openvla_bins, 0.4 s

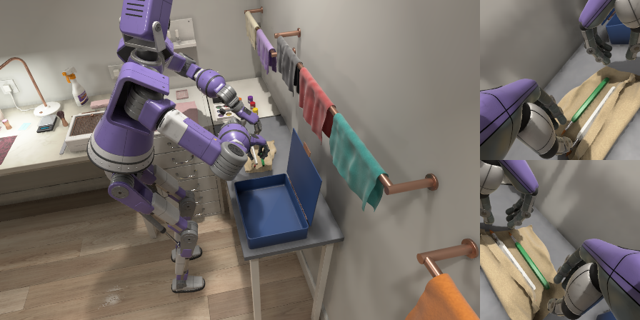R 69 -19 1481, 6 76 65, 87 -36 33, 24, tips 15 27 125, 21 66 126, 4 67 126, -13 67 122. L 49 -119 1607, 6 76 65, -96 -13 24, 21, tips 15 -29 125, 21 -65 125, 4 -65 125, -13 -65 122. Base. Camera 1757, -6 -75 -65

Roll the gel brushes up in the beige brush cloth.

125 133 132 129 140 138 65 128 128 128 128 128 128 128 128 128 128 128 128 124 129 134 127 120 121 65 128 129 128 128 127 128 128 126 128 128 126 128 128 128 128
